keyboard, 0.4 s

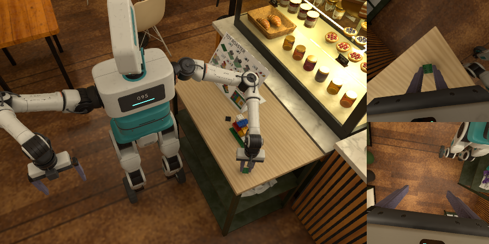R -462 996 466, 0 100 0, 92 0 40, 128. L 297 1336 699, 0 100 0, -100 0 10, 31. Base. Camera 2146, -1 80 60, 100 2 0

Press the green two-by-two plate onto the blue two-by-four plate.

L> r7 x31
